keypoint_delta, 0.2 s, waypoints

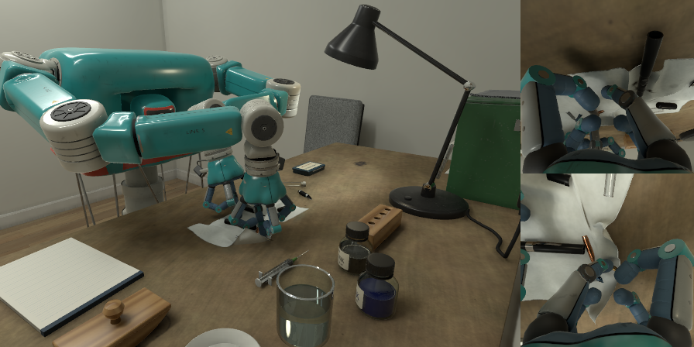R 4 301 574, 2 99 11, 37 9 -92, 6, tips 0 0 123, 19 0 91, 0 20 91, -19 0 91. L -50 303 659, 29 95 -15, -3 16 99, 6, tips 0 0 123, 20 0 91, 0 -19 91, -19 0 91. Camera 315, 0 31 95, 100 1 0

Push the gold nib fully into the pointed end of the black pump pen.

R500500500502501495499500503t500500500i500500500m500500500r500500500 L500502500500502505500500496t500503502i500500500m500499500r500500500
